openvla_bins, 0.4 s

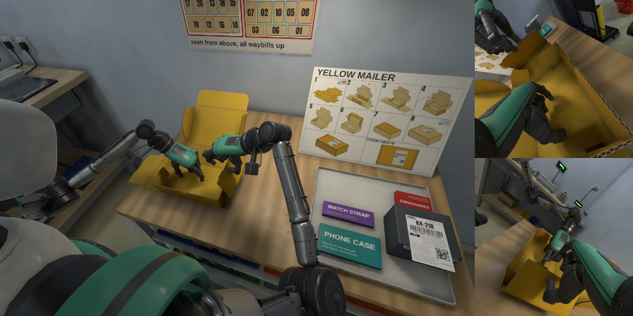R -48 30 650, -17 59 79, -92 -38 8, 24, tips 16 18 107, 17 72 107, 6 44 74, -10 40 66, -21 39 60. L -165 67 772, 9 66 74, -96 -15 25, 45, tips 14 -7 124, 15 -89 124, 6 -44 74, -10 -40 66, -21 -39 59. Base. Camera 1392, -9 -67 -73

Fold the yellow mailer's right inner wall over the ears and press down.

163 138 120 134 115 139 71 129 127 128 127 129 127 128 128 128 128 128 128 128 128 128 128 128 128 128 128 128 79 128 128 128 128 128 128 128 128 128 128 128 128 128 128 128 128 128 128
